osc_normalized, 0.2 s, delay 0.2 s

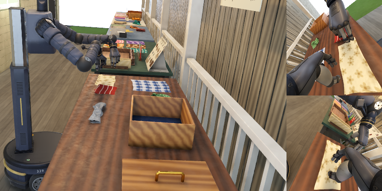R 436 -25 108, 0 -1 -100, 51 86 0, 35, tips 15 22 124, 24 72 125, 7 72 125, -10 41 66, -21 39 60. L 565 82 109, 0 0 -100, -3 100 0, 35, tips 15 -22 124, 24 -72 125, 6 -72 125, -10 -40 66, -22 -39 59. Base. Camera 71 -2181 686, 30 89 -33, 95 -30 8

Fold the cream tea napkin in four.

[0.038, 0.099, -0.093, -0.003, 0.002, 0.126, 0.27, 0.000, 0.000, 0.000, 0.000, 0.000, 0.000, 0.000, 0.000, 0.000, 0.000, 0.000, 0.000, 0.000, 0.000, 0.000, -0.007, -0.106, -0.093, -0.002, 0.003, -0.128, 0.27, 0.000, 0.000, 0.000, 0.000, 0.000, 0.000, 0.000, 0.000, 0.000, 0.000, 0.000, 0.000, 0.000, 0.000, 0.000, 0.000, 0.000, 0.000]
